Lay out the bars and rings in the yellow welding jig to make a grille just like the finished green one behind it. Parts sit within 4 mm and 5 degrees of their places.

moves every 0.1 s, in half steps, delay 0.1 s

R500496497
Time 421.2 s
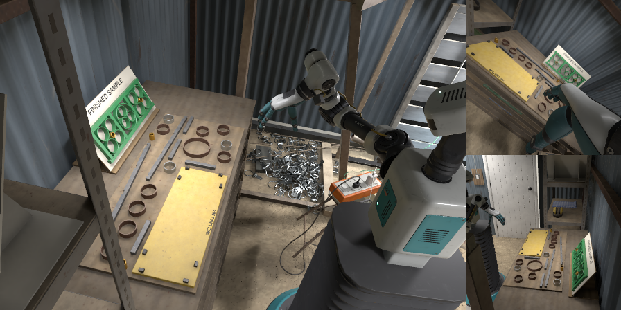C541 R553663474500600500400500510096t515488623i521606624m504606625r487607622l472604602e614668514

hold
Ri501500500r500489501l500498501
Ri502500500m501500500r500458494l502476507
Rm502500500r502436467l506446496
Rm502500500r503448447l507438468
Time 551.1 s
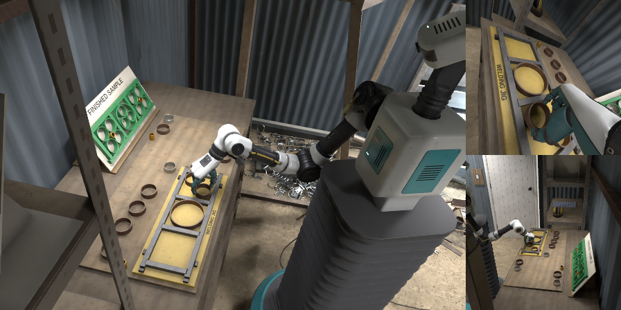C541 R492725455499600499416498445036t515512624i515581626m506545563r490543556l478541551e587701468

R504506493
hold
hold
R501496499
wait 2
Rt501509499i500491499
Rt500499500i500499500
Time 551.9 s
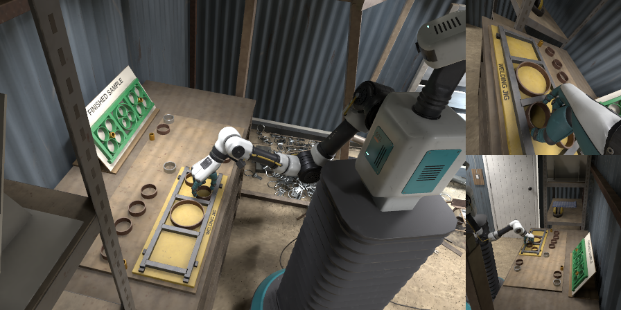C541 R493727454499600499416498445036t515512624i515581626m506545563r490543556l478541551e588701467

R501494499t500498500i500502500
Rt500496500i501504500
hold
hold
Ri500501500m500499503r500499502l500499501
R503496500m500500506r500499504l501497503
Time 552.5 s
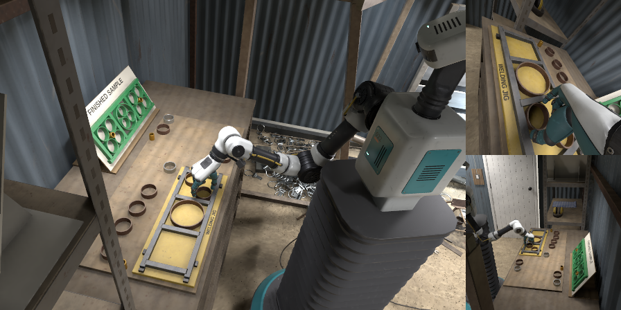C541 R493726454499600499416498445042t515508624i516585625m506545563r490543556l478541551e588701467

R504486504500502500500m500500506r500497505l501498505
R507476510500508500500t500501500m500500506r500499506
R512470527500518500500m500499505l500500502
R520474547500528500500t500498500i500503500m500499504r500500504l500500502
R526482569500534500500
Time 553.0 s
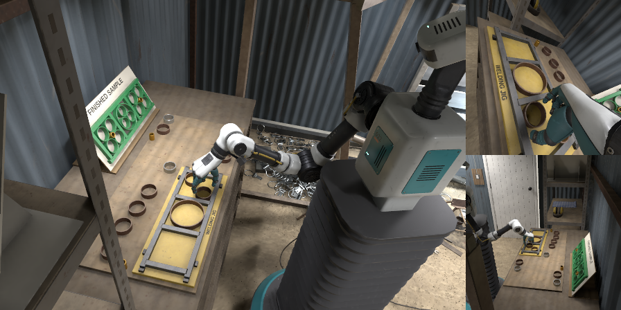C541 R493723456499600499413498450042t515507624i516585626m506544571r490540563l479539556e589701469

R531492586500536500500
R535498596500536500500m500500501r500500501l500500502
R535498599500536500500
R535498599501536499500
R535496596501536499500
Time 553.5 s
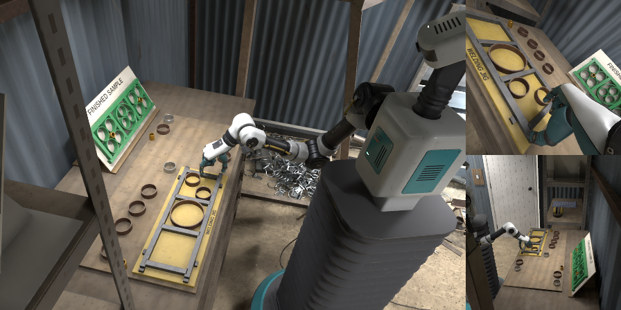C541 R501721478498600500402498478045t515505624i516588626m506543574r490540566l478539559e599701489

R535496596500538500500
R531496591500536500500
R529498583500534500500
R525500570500530500500
R520506553500522500500
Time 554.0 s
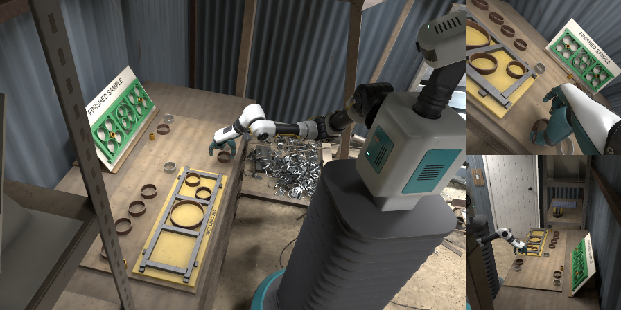C541 R509721501499600500400499509045t515505624i516588626m506543574r490540566l478539559e611689515

R513512540500514500500
R508514523
R504510510
R501504501
hold
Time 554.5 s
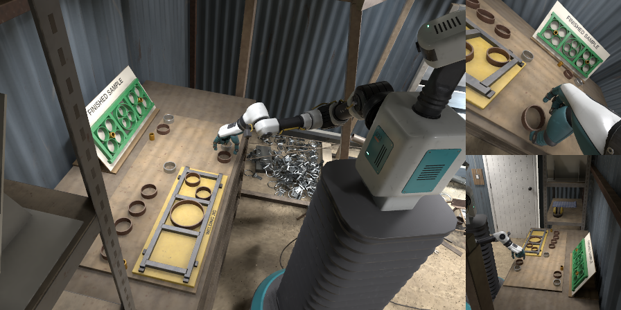C541 R512724511498600500402498520045t515505624i516588626m506543574r490540566l478539559e616681523

hold
hold
R499506499501502499500
R497514497
R497524497
R499528496
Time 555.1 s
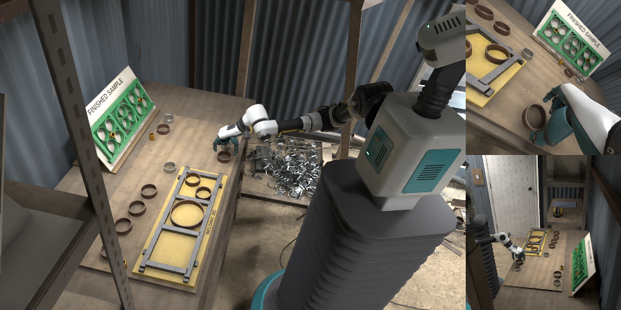C541 R512726511499600500402499520045t515505624i516588626m506543574r490540566l478539559e615684521

R500522497
R499512499t500506500i500494500
R499504499t500512500i500488500
R500502497
Rt500503500i500497500m500500499
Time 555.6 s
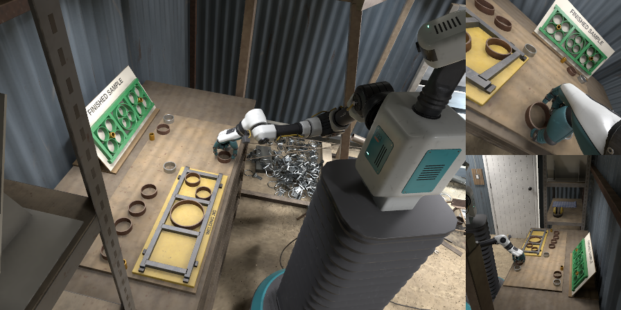C541 R512731511499600500402499520037t515511625i515582626m506543574r490540566l478539559e616687517

Rt500508499i500492499m500500497r500500498l501501498
Rt501515498i501485498r500500497
Rm500500497l501501497
Rt501518498i502481498m500500497r500500497
R499490493500496500500t501518498m500500497r500500497l500500498
R498476486500488500500m500500497l500500498
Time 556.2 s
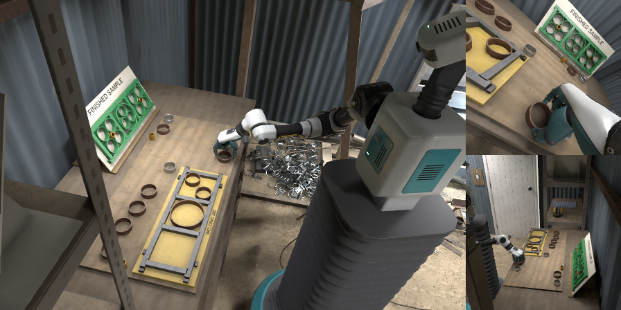C541 R512731511499600500402499520035t515512624i515582625m506543570r490540563l479540556e616687517

R492458474501478501500t501519498m500500497r500500497l500500498
R486444459501470501500
R479444440500462500500m500500497r500501497l500501498
R474456423500460500500
R470474413500460500500
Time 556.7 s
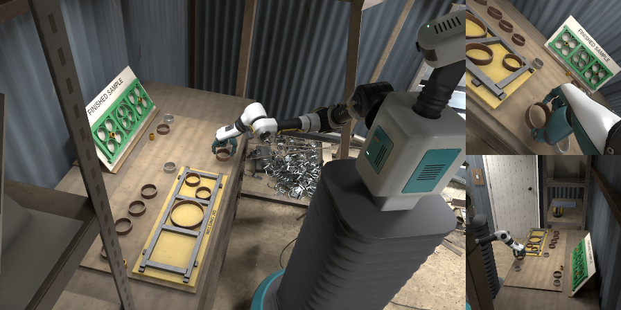C541 R509722503498600501400498501035t515512624i515581626m506543566r491540559l479540554e612685519

R467486410500460500500m500501498r499501498l500501498
R469494411500458500500
R470496413499458501500
R474496423500460500500t502519498m500501499r500502499
R477496431500464500500
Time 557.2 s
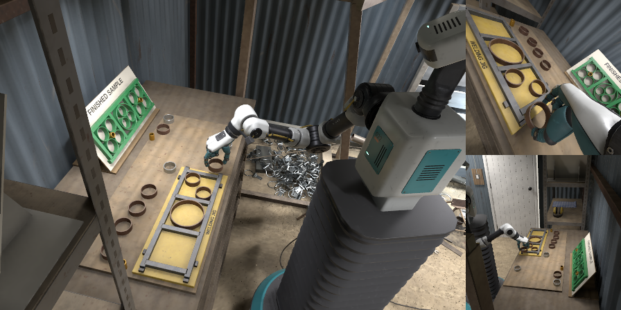C541 R502719482498600500406498466036t515512624i515581626m506544563r490542556l478542551e600696500

R480500447500470500500
R487504460500478500500
R492506471500486500500
R498506483
R499504493
